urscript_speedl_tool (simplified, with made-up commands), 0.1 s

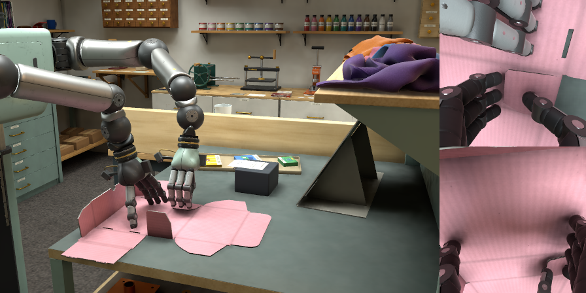R -198 480 1119, 30 95 -5, 29 -4 96, 126, tips 0 -75 146, 23 74 146, 0 74 147, -23 74 147. L -98 472 1161, -7 96 -28, 27 29 92, 24, tips 0 21 144, 23 -21 146, 0 -21 146, -23 -21 147. Base. Camera 1352, 0 26 96, 100 0 0

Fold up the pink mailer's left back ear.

right: speedl(in_tool([0.000, 0.000, 0.000, 0.00, 0.00, 0.00]), a=5)
right: rq_move(19)
right: set_thumb([0.000, 0.000, 0.000])
right: set_index([0.000, 0.000, 0.000])
right: set_middle([0.000, 0.000, 0.000])
right: set_ring([0.000, 0.000, 0.000])
left: speedl(in_tool([-0.002, 0.012, -0.073, 0.00, 0.00, 0.00]), a=5)
left: rq_move(203)
left: set_thumb([0.000, 0.000, 0.000])
left: set_index([0.000, 0.000, 0.000])
left: set_middle([0.000, 0.000, 0.000])
left: set_ring([0.000, 0.000, 0.000])
set_base([0.000, 0.000, 0.00])
